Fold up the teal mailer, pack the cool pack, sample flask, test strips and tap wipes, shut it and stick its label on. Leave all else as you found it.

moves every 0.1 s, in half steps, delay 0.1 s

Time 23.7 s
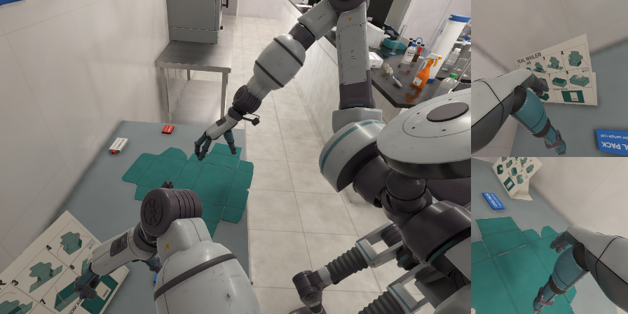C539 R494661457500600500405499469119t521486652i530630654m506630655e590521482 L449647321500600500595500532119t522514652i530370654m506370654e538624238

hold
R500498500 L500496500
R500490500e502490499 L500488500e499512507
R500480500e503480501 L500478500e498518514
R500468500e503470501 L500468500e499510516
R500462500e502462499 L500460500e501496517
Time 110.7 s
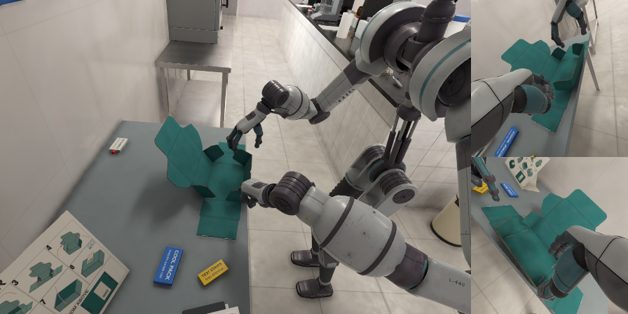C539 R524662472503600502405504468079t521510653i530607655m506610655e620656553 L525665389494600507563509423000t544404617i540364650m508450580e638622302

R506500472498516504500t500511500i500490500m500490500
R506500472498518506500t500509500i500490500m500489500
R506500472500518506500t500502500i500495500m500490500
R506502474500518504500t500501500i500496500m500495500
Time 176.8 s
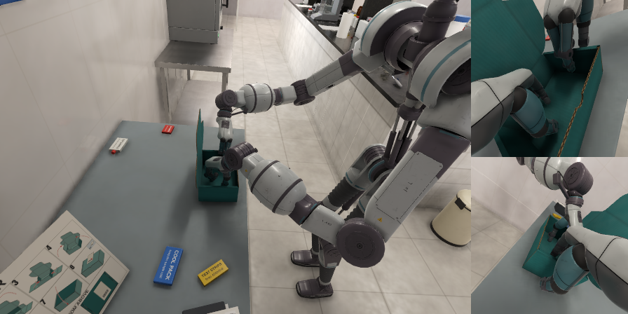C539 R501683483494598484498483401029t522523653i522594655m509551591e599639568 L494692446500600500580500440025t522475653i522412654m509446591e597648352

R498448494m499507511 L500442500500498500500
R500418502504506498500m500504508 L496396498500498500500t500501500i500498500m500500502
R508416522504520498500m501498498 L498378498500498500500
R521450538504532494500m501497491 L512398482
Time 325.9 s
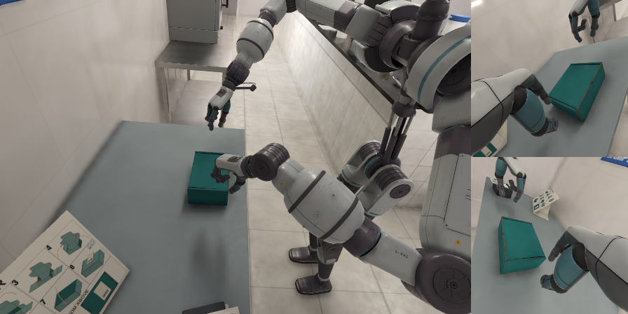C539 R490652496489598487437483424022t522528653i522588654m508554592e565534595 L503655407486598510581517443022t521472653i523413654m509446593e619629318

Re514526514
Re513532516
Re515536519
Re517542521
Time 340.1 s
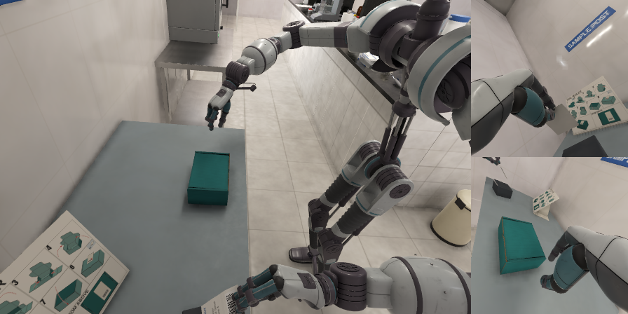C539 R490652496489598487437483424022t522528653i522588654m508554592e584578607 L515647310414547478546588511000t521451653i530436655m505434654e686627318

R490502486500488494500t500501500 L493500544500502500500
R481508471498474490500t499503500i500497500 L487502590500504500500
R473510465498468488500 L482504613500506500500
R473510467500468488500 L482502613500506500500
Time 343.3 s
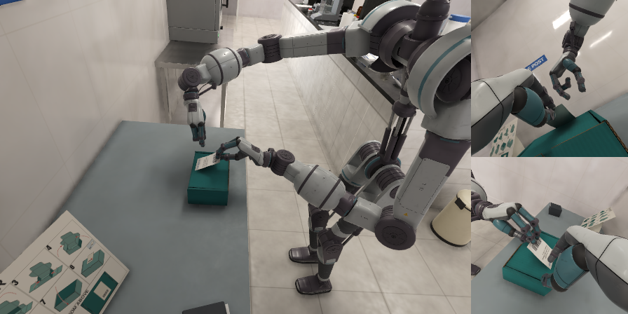C539 R477657474521598495499495400017t521532653i523584654m509555593e549587569 L498663454412547501547588499000t521451653i530436654m506434654e648668381

L514526498
L512526498
L506518498
hold
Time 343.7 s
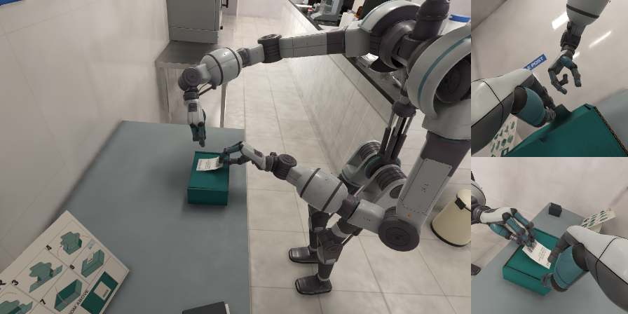C539 R477657474521598495499495400017t521532653i523584654m509555593e549587569 L501668454412547501547588499000t521451653i530436654m506434654e651668379

L500500500
hold
hold
hold
hold
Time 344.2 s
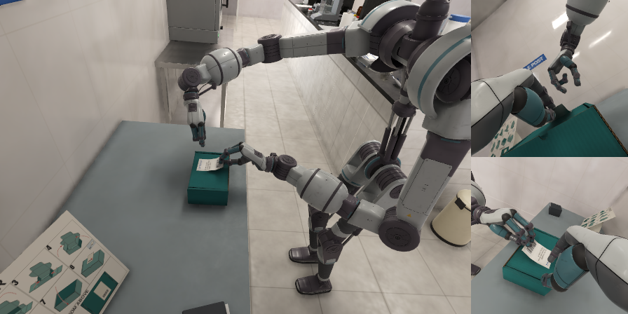C539 R477657474521598495499495400017t521532653i523584654m509555593e549587569 L501668454412547501547588499000t521451653i530436654m506434654e651668379

R500500498
hold
hold
hold
R497510468 L498500502500498500500
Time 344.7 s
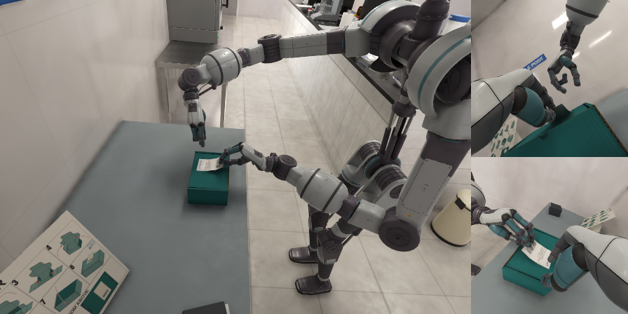C539 R477657474521598495499495400017t521532653i523584654m509555593e549587569 L501668454412547501547588499000t521451653i530436654m506434654e651668379

R492522434 L498500502500496500500
R491530414e472516437 L496502502500496500500
R489530420e474512441 L496502498500496500500
R492528434e480512449 L496500500t502490497m500505497
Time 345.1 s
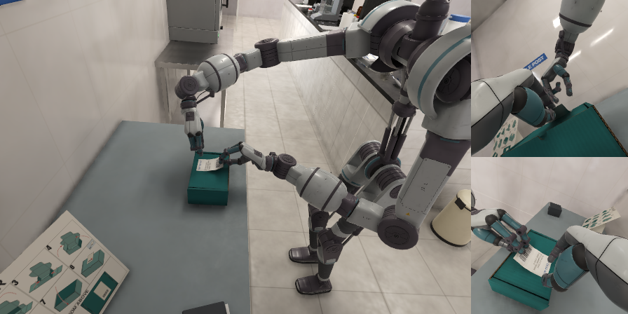C539 R476662461521598495499495400017t521532653i523584654m509555593e546590561 L500668454412547499547588500000t521451653i530436654m506434654e651669381

R497532454 L498500502500496498500
R497530476 L498498504
R498526490
R500526498
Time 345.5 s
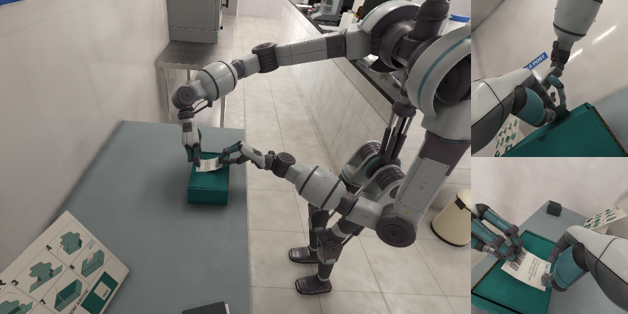C539 R475668453521598495499495400017t521532653i523584654m509555593e543593552 L500668454412547497547588501000t521451653i530436655m506435654e651669384

R502522498
R500518500
R500516502
R502518502
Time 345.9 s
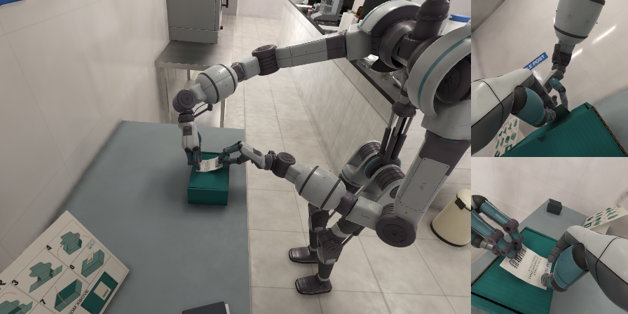C539 R474671453521598495499495400017t522532653i523584654m509555593e543595551 L500668455412547497547588501000t522451653i530436655m506435654e651669384

R502518500
Rt498499501
hold
R504516500
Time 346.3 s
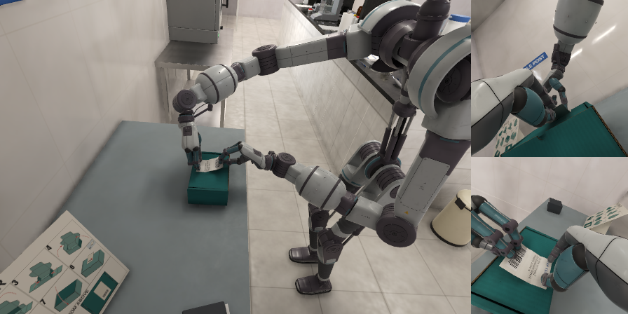C539 R474671453521598496499496400017t523532653i523584654m509555593e543595550 L500669455412547497547588501000t522451653i530436655m506435654e651669384

R512516500
R522514501t497499500
R530514501 L496498500
R534512501496500498500t503498501e513506524
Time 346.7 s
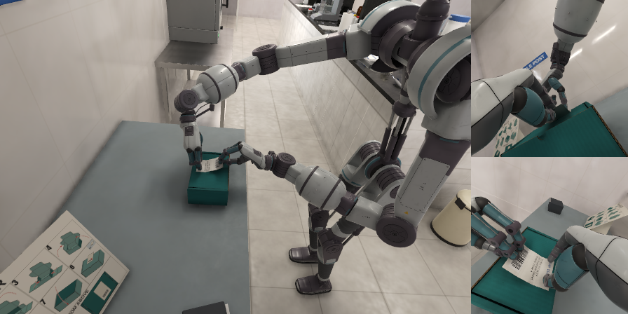C539 R477671453520598496499496400017t516532653i523584654m509555593e543595552 L500669454412547497547588501000t522451653i530436655m506435654e651669384

R534512501t506498501e513504524 L494498500
R532510501t507498501
R530508499t507497501 Lm500503498
R528506501t506497501 L496500500
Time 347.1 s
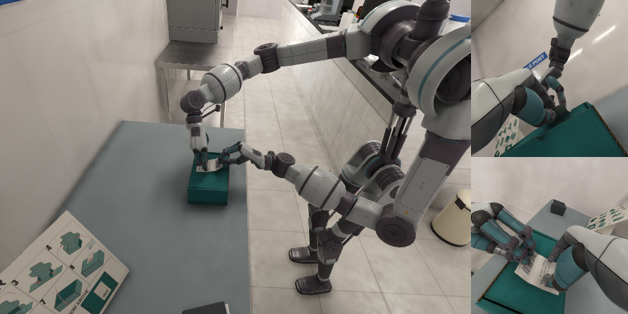C539 R483671452520598495499495400017t519533653i523584654m509555593e545594556 L500669454412547497547588501000t522451653i530436655m506435654e651669384

R520506503t505497501
hold
L498500500
hold
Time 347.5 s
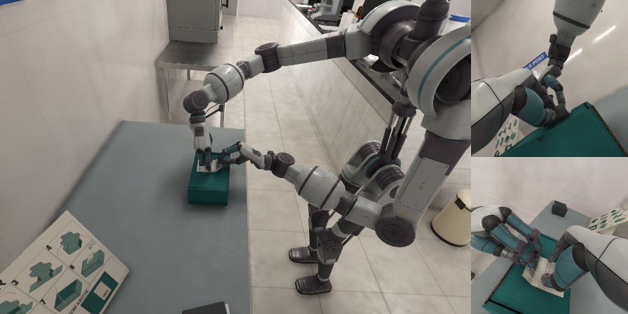C539 R486671453520598495499495400017t522532653i523584654m509555593e547595559 L499669454412547497547588501000t522451653i530435655m505434654e650669384

Lt501492498i500506498m501503499
R504510500 L498498500t500497499i500502499m500501499
R504512500t502498501 Lt500501500i500499500m499500500
L496496500m500499500
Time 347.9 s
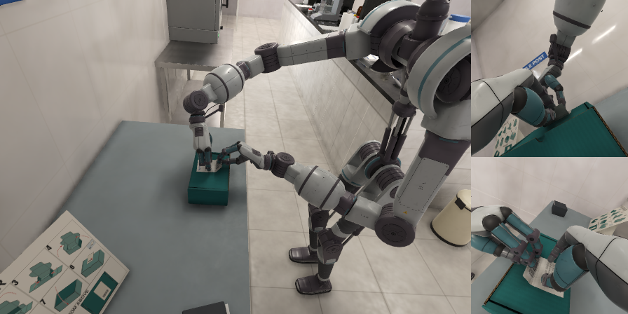C539 R485671452520598495499495400018t522531653i523584654m509555593e547595559 L499668454412547497547588501000t522452653i530435655m506434654e650669384

L496496500i500499500m500499500
L496494500t500500499i500499500m500498500
Lt500502500i500497500m500497500
L498494500t500506500i500492500m500493500
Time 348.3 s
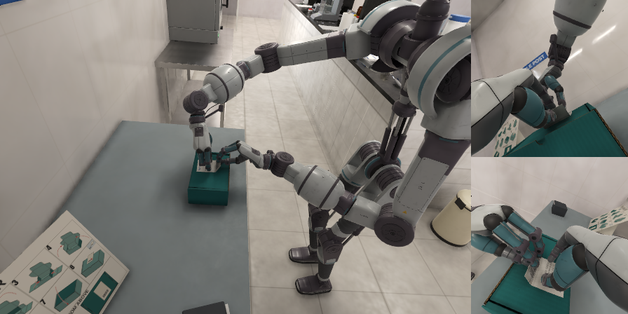C539 R485671452520598495499495400018t522532654i523584654m509555593e547595559 L498667454412547497547588501002t522455653i530433655m505432654e650669384

Rt501498500 L498494500t500510500i500489500m500491501e494500494
L500496498500500492500t500510499e490498486
L504498498501500482500t500507499e489496480
Rt501498501 L506496498501500476500
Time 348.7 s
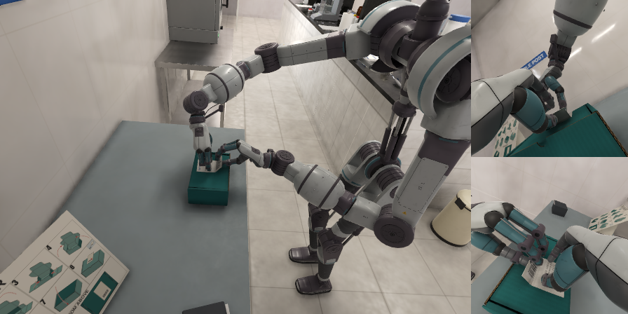C539 R486671452520598495499495400018t522532653i523584654m509555593e547595559 L498667454414550497550586502022t522466653i530423655m505423655e649669383

L510494500501500474500m501499500
Rt499498501 L526494501501500472500t499498500
L542492501501500474500t499496500
Rt494497500 L552490502501502482500t499495500
